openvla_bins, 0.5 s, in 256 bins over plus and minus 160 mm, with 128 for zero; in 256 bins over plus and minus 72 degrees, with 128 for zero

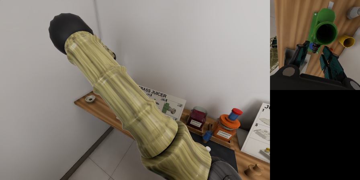R -166 -51 896, 10 86 50, 52 -48 71, 45. Base. Head -39 34. Camera 636, 0 -83 -56

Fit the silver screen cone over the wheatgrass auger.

127 73 106 131 126 131 159 128 128 128 128 128
